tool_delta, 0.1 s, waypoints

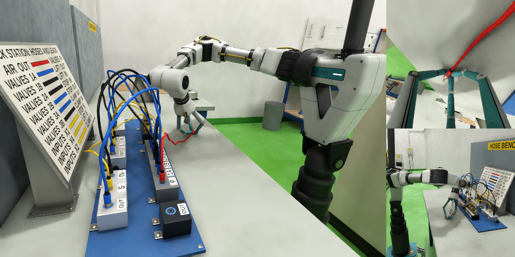R 16 342 884, 23 82 52, -92 1 39, 7, tips 0 -16 199, 5 5 196, -6 4 197. Base. Camera 354, 2 35 94, 100 -6 0

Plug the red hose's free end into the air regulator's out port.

R497500493499486501493t500516494i497486496m504488497 B500500500
